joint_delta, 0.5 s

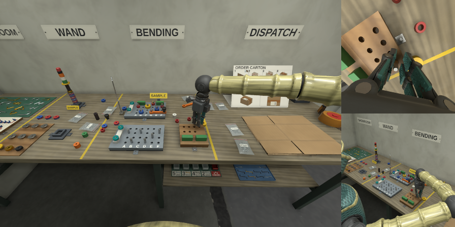R joints 111 35 69 105 -75 -78 14, 721 -78 837, 1 0 -100, 78 -63 1, 18. Torso joints 459. Base. Head 7 37. Camera 136 10 1322, 79 10 -60, 12 -99 0

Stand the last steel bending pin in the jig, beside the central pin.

R499501500501499501501482 B500500500
